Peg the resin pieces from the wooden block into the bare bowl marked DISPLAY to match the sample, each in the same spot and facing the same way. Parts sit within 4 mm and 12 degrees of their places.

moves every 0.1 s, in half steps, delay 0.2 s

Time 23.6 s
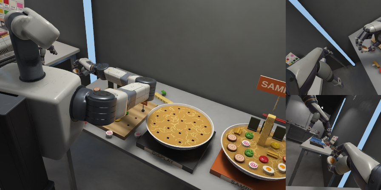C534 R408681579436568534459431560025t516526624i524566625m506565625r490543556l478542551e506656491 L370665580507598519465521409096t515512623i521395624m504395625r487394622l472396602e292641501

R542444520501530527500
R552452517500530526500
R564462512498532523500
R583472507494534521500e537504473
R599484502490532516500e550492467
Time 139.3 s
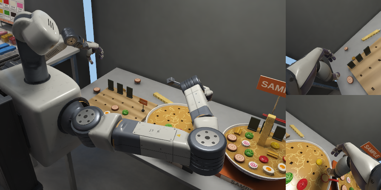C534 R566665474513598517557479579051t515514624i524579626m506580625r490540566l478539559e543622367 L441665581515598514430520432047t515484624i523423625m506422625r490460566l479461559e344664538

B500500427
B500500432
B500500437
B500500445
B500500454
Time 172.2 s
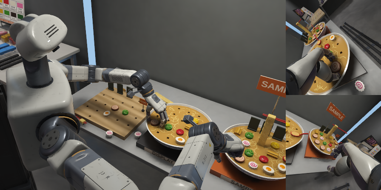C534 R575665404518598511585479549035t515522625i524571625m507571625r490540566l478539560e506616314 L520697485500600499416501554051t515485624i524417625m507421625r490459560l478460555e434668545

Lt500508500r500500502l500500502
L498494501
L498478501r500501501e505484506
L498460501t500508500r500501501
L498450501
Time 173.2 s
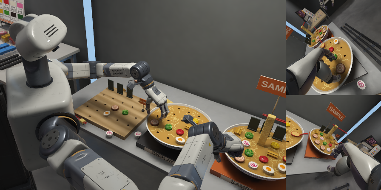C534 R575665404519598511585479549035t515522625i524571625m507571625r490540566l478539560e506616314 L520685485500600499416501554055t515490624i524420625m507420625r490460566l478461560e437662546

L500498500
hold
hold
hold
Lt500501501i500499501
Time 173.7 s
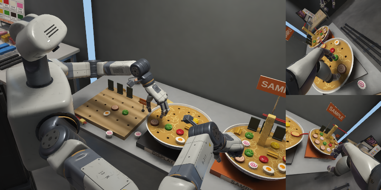C534 R575665404519598511585479549035t515522625i524571625m507571625r490540566l478539560e506616314 L520683485500600499416501554051t515486624i524420625m507421625r490460566l478461560e438662547

Lt500506501i498493502m499509497
Lt500515501i495484501m498526481
Lt500522499i494482499m499533462
Lt501520498i494482497m501525456
Li496489497m501511468
hold
Lt500502499
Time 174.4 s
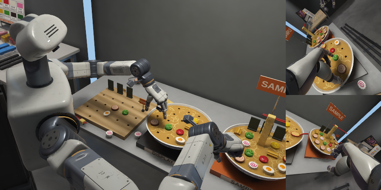C534 R575665404519598511585479549035t515522625i524571625m507571625r490540566l478539560e506616314 L520683485500600499416501554065t515507624i518400625m505454590r490460566l478461560e438662547

hold
L494502512t499489501i499511500
L485502533t500483501i500512500
L474502560500502500500t500484501i500511500
L463502582500506500500t500487500i500511500
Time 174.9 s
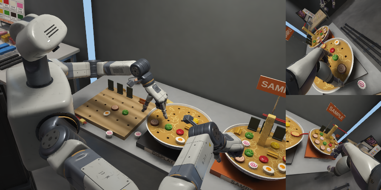C534 R575665404518598511585479549035t515522625i524571625m507571625r490540566l478539560e506616314 L519684486500600499416501554067t515510623i515399625m506457575r490460566l478461560e437662547

L457504597502506499500t500486500i500513500
L457504602502506499500t500486500i500512500
L454504605503506500500t500488500i500511500
L455502603501508502500t500496500i500504500m500500499
L455502603502508499500i500504500
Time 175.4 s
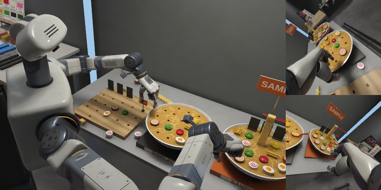C534 R575665404519598511585479549035t515522625i524571625m507571625r490540566l478539560e506616314 L510684507501600500418501558032t515485624i515421625m506457575r490460566l478461560e419659555

L455502603502508499500t500502500i500501500
L454502605502508499500t501493499i501510499m500500499r500500499l501500499
L455502603502510499500t500497500i500502500m501500500r500500501l501500500e449470508
L455502603503510500500t500492499i500508499m500500499r500500499l500500499
L457506602503510500500t499501500i499497500m500500501r500500501l500500501
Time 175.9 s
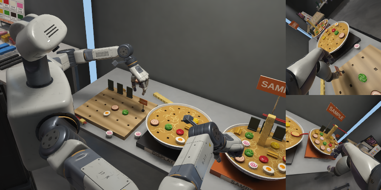C534 R575665404519598511585479549035t515522625i524571625m507571625r490540566l478539560e506616314 L498685534502600501423501563024t515481624i515427625m506457574r490460566l479461560e401653558

L456514601502508499500
L456524601503508497500
L457536599504508499500
L459544595503508500500
L461550591502508499500
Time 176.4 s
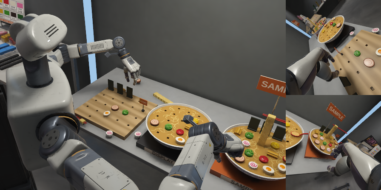C534 R575665404518598511585479549035t515522625i524571625m507571625r490540566l478539560e506616314 L487687561504600502428501569020t515478624i515428625m506457574r490460566l479461560e392648559

L461558588502508499500
L461560588503508500500
L463560584503506500500
L472556567503504500500
L485552538
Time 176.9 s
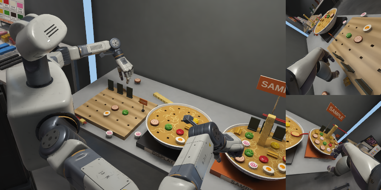C534 R575665404519598511585479549035t515522625i524571625m507571625r490540566l478539560e506616314 L476701585505600503433501574021t515478624i515428625m506457574r490460566l479461560e394652559

L495538517503502500500
L499518506
hold
L500500500
hold
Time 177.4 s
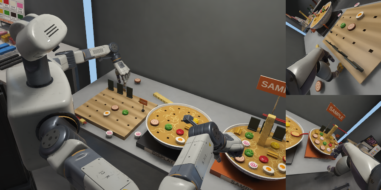C534 R575665404519598511585479549035t515522625i524571625m507571625r490540566l478539560e506616314 L472712595505600504435500576021t515478624i515428625m506457574r490460566l479461560e401656558

L500502500
L501516502
L501530502499498498500
L503536500e507508496
L503534500
L503530500
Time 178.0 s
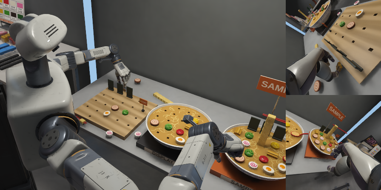C534 R575665404519598511585479549035t515522625i524571625m507571625r490540566l478539560e506616314 L472715595506600504435500576021t515478624i515428625m506457574r490460566l479461560e401657557

L501526502
L501514502
L500506500
hold
hold
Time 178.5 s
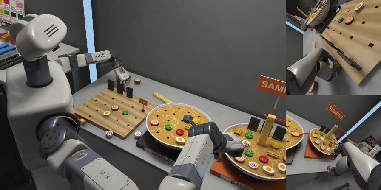C534 R575665404519598511585479549035t515522625i524571625m507571625r490540566l478539560e506616314 L473722596506600504434501575021t515478624i515428625m506457574r490460566l479461560e404659556

hold
Lt500496500i500504500
hold
Li500504500
Lt500497500i500504500
Lt500497500i500504500
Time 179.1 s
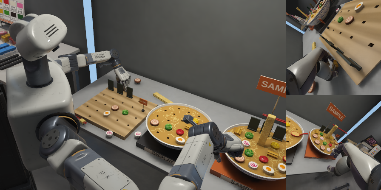C534 R575665404519598511585479549035t515522625i524571625m507571625r490540566l478539560e506616314 L473723596506600504434501575016t515475624i515431625m506457574r490460566l479461560e404659556

Li500504500
Lt500497499i500505499r500500499l500500499
Lt501485496i502516495m500500498r500500497l500500498
Lt503474491i504526490m500500497l501500497
Lt503471489i505528488m500500497r500500497
Lt503471489i505528489m500500497r500500497l501499497
Lt503471489m500500497r500500497
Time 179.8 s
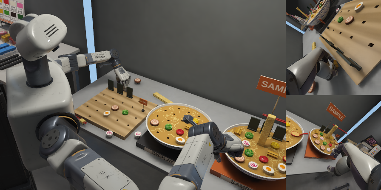C534 R575665404519598511585479549035t515522625i524571625m507571625r490540566l478539560e506616314 L473723596506600504434501575011t515472624i515435625m506457573r490460564l479461558e404659556

Li505528488m500500497r500500497l500500498
Lm500500497r500500497l500500498
hold
Lm500500497r500499497l500499498
hold
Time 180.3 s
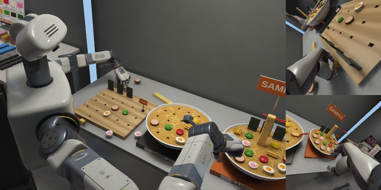C534 R575665404519598511585479549035t515522625i524571625m507571625r490540566l478539560e506616314 L473723596506600504434501575011t515471624i518435625m506457568r490460560l479460555e404659556

Lt506472489m500500497l500499498
hold
L500496500t507471489m500499498r499499499
L500480500
L503462497502498499500
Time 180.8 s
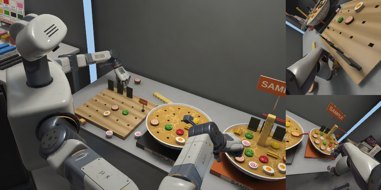C534 R575665404519598511585479549035t515522625i524571625m507571625r490540566l478539560e506616314 L473723596506600504434501575010t513471623i519435625m506457564r491459557l479459552e404659556

L512444483503498497500t507471489m500499499r500499499l500499499
L522432467506496495500
L532424448509496492500
L541422436511494491500
L547422431511494488500
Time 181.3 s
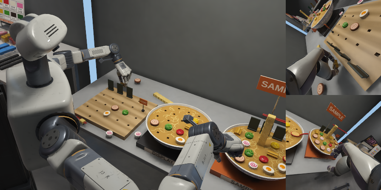C534 R575665404519598511585479549035t515522625i524571625m507571625r490540566l478539560e506616314 L476710591508599508433500574011t516471624i519435625m506455562r490458556l478458551e398655558

L548426430511494488500e475468505
L550430426513494487500
L554438420514492486500
L557454415514492486500
L563468410516492485500
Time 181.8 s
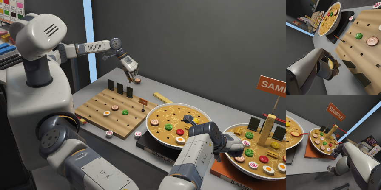C534 R575665404519598511585479549035t515522625i524571625m507571625r490540566l478539560e506616314 L489690573517596520429498570011t517471624i519435625m506455562r490458556l478458551e389648559

L565486409519492485500t506471489r500499500
L565498406520490484500
L565502403519490482500
L564504404517492483500
L565504403517492483500
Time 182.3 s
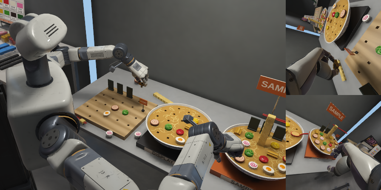C534 R575665404518598511585479549035t515522625i524571625m507571625r490540566l478539560e506616314 L506685549527589538423497563012t519471624i519435625m506455562r490457556l478458551e395651559

L565506406516492485500
L567506404517492486500
L566506407516492487500
L563510410516492487500
L557516418514494489500
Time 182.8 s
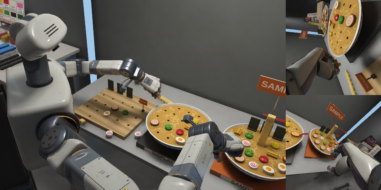C534 R575665404519598510585479549035t515522625i524571625m507571625r490540566l478539560e506616314 L523685525535578552418499557012t520471624i519435625m506455562r490457556l478458551e415664553

L537528447509496492500e548528466
L515536477e513518484
L502526496t501471489
L498510501
hold
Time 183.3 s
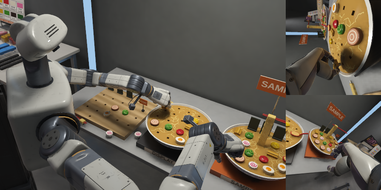C534 R575665404518598511585479549035t515522625i524571625m507571625r490540566l478539560e506616314 L534691511538571560416500554012t520471624i519435625m506455562r490457556l478458551e431673543

hold
hold
L500502500502502499500
L500506500506508498500
L500508500506508498500
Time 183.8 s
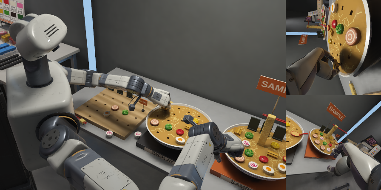C534 R575665404519598511585479549035t515522625i524571625m507571625r490540566l478539560e506616314 L533692511538571559416500554012t519471624i519435625m506455562r490457556l478458551e431674543

L500506500504504499500
L502504499
L502504499
L500504500
L500504500
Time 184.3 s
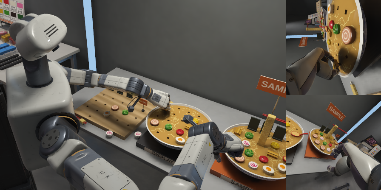C534 R575665404519598511585479549035t515522625i524571625m507571625r490540566l478539560e506616314 L534693511541568560418499557011t519471624i519435625m506455562r490457556l478458551e429674543

L500504500
L500504500
hold
hold
L500496500
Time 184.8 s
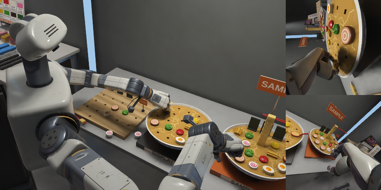C534 R575665404519598511585479549035t515522625i524571625m507571625r490540566l478539560e506616314 L534694511541568560418499557011t518471624i519435625m506455562r490457556l478458551e429675543

L500492500500498500500
L500490500497490500500
L502492499496482501500
L503496497496478501500
L504498499497478500500
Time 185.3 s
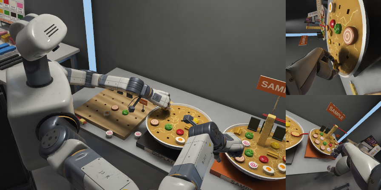C534 R575665404519598511585479549035t515522625i524571625m507571625r490540566l478539560e506616314 L534693511538569561415500553011t518471624i519435625m506455562r490457556l478458551e430675543

L503498500498484501500
hold
hold
hold
L499502498502500499500
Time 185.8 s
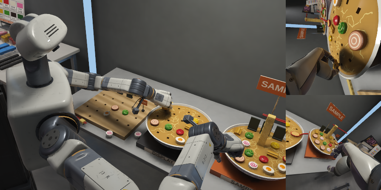C534 R575665404519598511585479549035t515522625i524571625m507571625r490540566l478539560e506616314 L534692511529571564409500542011t518471624i519435625m506455562r490457556l478458551e435677539

L499504498505500496500
L499506498505502496500
L500506500
L498506501502500499500
L498506501
L500504500
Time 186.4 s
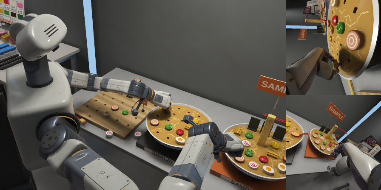C534 R575665404519598511585479549035t515522625i524571625m507571625r490540566l478539560e506616314 L534693511532568566410501543011t518471624i519435625m506455562r490457556l478458551e434677539

L501504502
L500504500
L500504500
hold
hold
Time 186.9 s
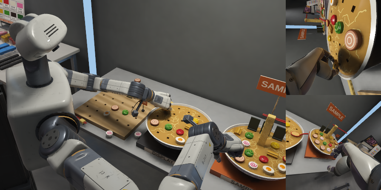C534 R575665404519598511585479549035t515522625i524571625m507571625r490540566l478539560e506616314 L534694511532568566409501542011t518471624i519435625m506455562r490457556l478458551e434678539

L500496500
L500492500498502501500
L498490501498512501500
L497494503498520501500
L497496503497526500500
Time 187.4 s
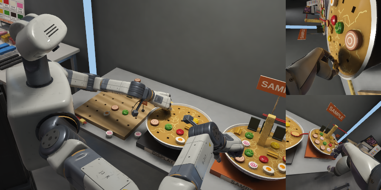C534 R575665404519598511585479549035t515522625i524571625m507571625r490540566l478539560e506616314 L534694511531568566409501543011t518471624i519435625m506455562r490457556l478458551e434678539

L497498503497528500500
L497498503497528500500
L498498504497526500500
L500498503497516500500
Lt504471488
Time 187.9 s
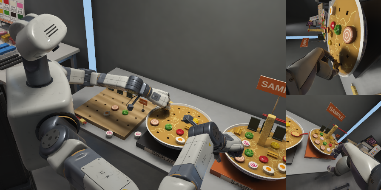C534 R575665404519598511585479549035t515522625i524571625m507571625r490540566l478539560e506616314 L534692511545570556421501562011t518471624i519435625m506455562r490457556l478458551e427673545

hold
hold
L500502500502500499500
L500504500505500496500
L502506499
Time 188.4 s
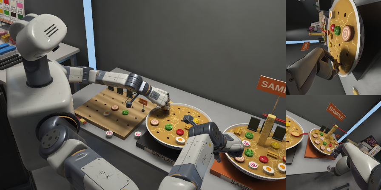C534 R575665404519598511585479549035t515522625i524571625m507571625r490540566l478539560e506616314 L534692511549570552426502567011t519471624i519435625m506455562r490457556l478458551e425671547

L502506499
L500506500
L500506500
L500504500
L500504500
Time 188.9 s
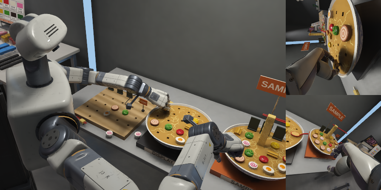C534 R575665404519598511585479549035t515522625i524571625m507571625r490540566l478539560e506616314 L534693511550568553426502567011t519471624i519435625m506455562r490457556l478458551e425672546

L500504500
L500504500
hold
L500504500501500502500
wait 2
L500498500500500500500
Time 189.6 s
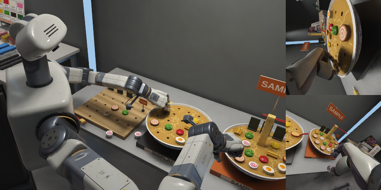C534 R575665404519598511585479549035t515522625i524571625m507571625r490540566l478539560e506616314 L534694511550568554426502567011t519471624i519435625m506455562r490457556l478458551e425673546

L500494500500498500500
L500492500500492500500
L502492499501484502500
L503494497501480502500
L503496497501482502500
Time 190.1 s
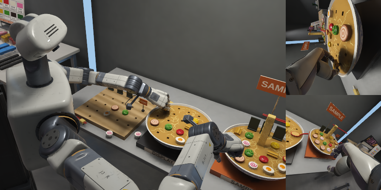C534 R575665404518598511585479549035t515522625i524571625m507571625r490540566l478539560e506616314 L534693511549568555424501565011t519471624i519435625m506455562r490457556l478458551e426673546

L502498499500488503500
hold
hold
hold
L500502500502500499500
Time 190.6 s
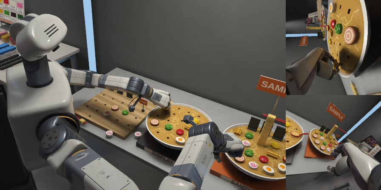C534 R575665404519598511585479549035t515522625i524571625m507571625r490540566l478539560e506616314 L534692511540569561417500555011t519471624i519435625m506455562r490457556l478458551e430675542

L500504500
L500506500502502499500
L498506501
L498506501
L500504500
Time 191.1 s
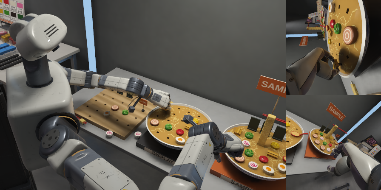C534 R575665404519598511585479549035t515522625i524571625m507571625r490540566l478539560e506616314 L534693511541568561417500556011t519471624i519435625m506455562r490457556l478458551e430675542

L500504500
L500506500
hold
hold
hold
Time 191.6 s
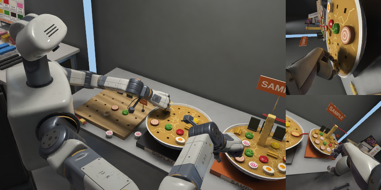C534 R575665404519598511585479549035t515522625i524571625m507571625r490540566l478539560e506616314 L534694511541568561417500556011t519471624i519435625m506455562r490457556l478458551e429676542

L500502500
L500506500
L500508500
L500508500
L500508500t502471489
L500510500501500502500
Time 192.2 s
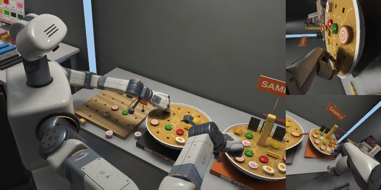C534 R575665404519598511585479549035t515522625i524571625m507571625r490540566l478539560e506616314 L534696511541568561417500556011t519471624i519435625m506455562r490457556l478458551e429676542

hold
L500504500
L500504500500500500500
hold
hold
Lt501485495i500515495
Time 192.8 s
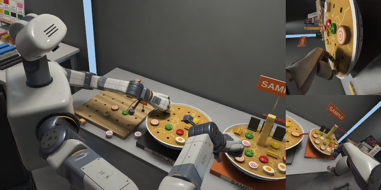C534 R575665404519598511585479549035t515522625i524571625m507571625r490540566l478539560e506616314 L534697511541567562417499556012t519471624i519435625m506455562r490457556l478458551e429677542

Lt501500500i500501500
Lt500502500i500498500
Lt501504500i501496500
Lt501503500i501496500
hold
Lt501502500
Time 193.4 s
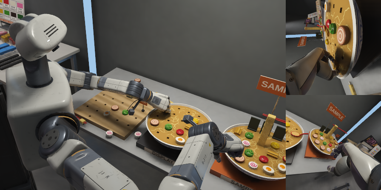C534 R575665404519598511585479549035t515522625i524571625m507571625r490540566l478539560e506616314 L534697511541567562417499556015t518474624i518433625m506455562r490457556l478458551e429677542

Lt501502500i501497501
hold
Li501496501
L500494500
L500476500
L501458502t499502500m500500501r500501501l500500501
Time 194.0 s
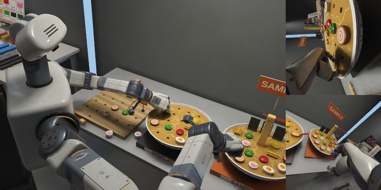C534 R575665404519598511585479549035t515522625i524571625m507571625r490540566l478539560e506616314 L534697511541567562417499556019t519477624i519431625m506455562r490457556l478458551e429677542

L500452500t498501500i498501499m500501505r500503503l500502504e514474511
L499462498t497501500i497501499m500502507r500503504l500501503
L500482500i496501500m500501508r500501506l501502505
Lt498500500m500500506r500500504l500500503
Lm500500505r500500503l500500503
